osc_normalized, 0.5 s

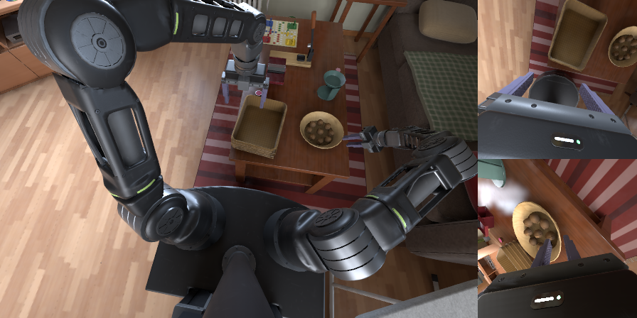R 552 -439 567, 31 44 -84, -49 -68 -54, 30. L 454 65 878, 0 0 -100, 0 -100 0, 110. Camera 2 8 1439, 39 6 -92, 17 -99 0

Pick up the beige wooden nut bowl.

[0.057, 0.075, -0.170, 0.000, 0.000, 0.000, 0.45, 0.000, 0.000, 0.000, 0.000, 0.000, 0.000, -1.00]
